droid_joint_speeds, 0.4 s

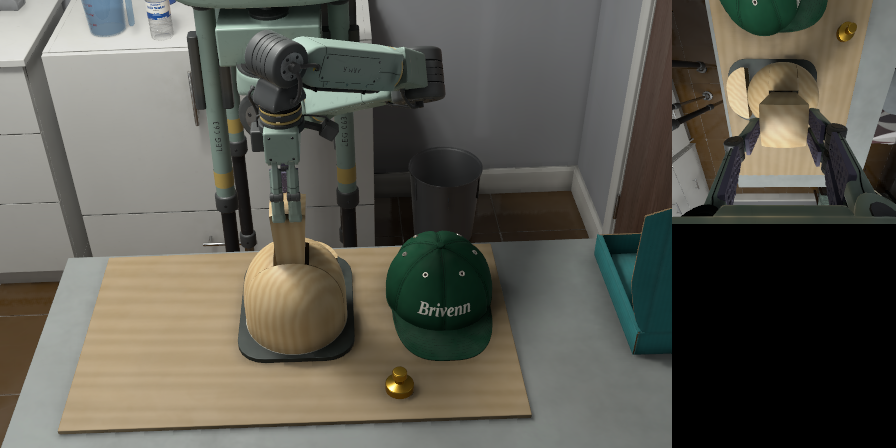R joints -61 113 60 97 61 113 -139, 649 44 1068, 1 -1 -100, 100 0 1, 57. Torso joints 577. Base. Camera 1820 138 1898, -80 -1 -60, 1 100 -4

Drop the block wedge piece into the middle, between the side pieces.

[-0.12, -0.04, 0.19, 0.25, 0.03, -0.27, 0.00, 0.60, 0.004, 0.000, 0.000, 0.000]
